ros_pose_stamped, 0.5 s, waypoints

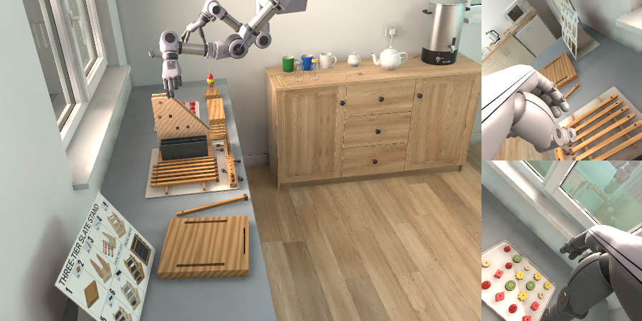R 401 -275 396, 8 -2 -100, 100 0 8, 96, tips 15 -12 123, 26 105 124, 5 106 125, -16 106 122, -40 102 103. L 620 342 374, 0 0 -100, -18 -98 0, 24, tips 15 -27 125, 22 -67 125, 5 -66 125, -11 -40 66, -27 -38 59. Base. Camera 773 2194 1083, -20 -84 -50, -96 26 -6
right_pose: {position: {x: 0.4012, y: -0.2753, z: 0.3959}, orientation: {x: 0.705, y: 0.708, z: 0.022, w: 0.033}}
right_gripper: {position: 0.0960}
right_thumb: {thumb_x: 0.0150, thumb_y: -0.0121, thumb_z: 0.1231}
right_index: {index_x: 0.0259, index_y: 0.1055, index_z: 0.1244}
right_middle: {middle_x: 0.0050, middle_y: 0.1064, middle_z: 0.1253}
right_ring: {ring_x: -0.0161, ring_y: 0.1062, ring_z: 0.1217}
right_little: {little_x: -0.0397, little_y: 0.1020, little_z: 0.1032}
left_pose: {position: {x: 0.6198, y: 0.3421, z: 0.3740}, orientation: {x: 0.996, y: -0.089, z: 0.001, w: 0.000}}
left_gripper: {position: 0.0244}
left_thumb: {thumb_x: 0.0153, thumb_y: -0.0270, thumb_z: 0.1247}
left_index: {index_x: 0.0222, index_y: -0.0665, index_z: 0.1254}
left_middle: {middle_x: 0.0050, middle_y: -0.0663, middle_z: 0.1254}
left_ring: {ring_x: -0.0113, ring_y: -0.0402, ring_z: 0.0660}
left_little: {little_x: -0.0270, little_y: -0.0376, little_z: 0.0595}
base: {forward: 0.0000, left: 0.0000, turn_left: 0.000}

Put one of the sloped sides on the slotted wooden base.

right_pose: {position: {x: 0.4017, y: -0.2762, z: 0.3951}, orientation: {x: 0.707, y: 0.706, z: 0.019, w: 0.035}}
right_thumb: {thumb_x: 0.0150, thumb_y: -0.0120, thumb_z: 0.1231}
right_index: {index_x: 0.0259, index_y: 0.1054, index_z: 0.1244}
right_ring: {ring_x: -0.0161, ring_y: 0.1062, ring_z: 0.1218}
left_pose: {position: {x: 0.6196, y: 0.3412, z: 0.3736}, orientation: {x: 0.996, y: -0.094, z: 0.001, w: 0.000}}
left_thumb: {thumb_x: 0.0153, thumb_y: -0.0267, thumb_z: 0.1246}
left_index: {index_x: 0.0221, index_y: -0.0662, index_z: 0.1252}
left_middle: {middle_x: 0.0050, middle_y: -0.0662, middle_z: 0.1253}
left_ring: {ring_x: -0.0113, ring_y: -0.0405, ring_z: 0.0663}
left_little: {little_x: -0.0267, little_y: -0.0376, little_z: 0.0598}
base: {forward: -0.0081, left: -0.0905, turn_left: 0.012}
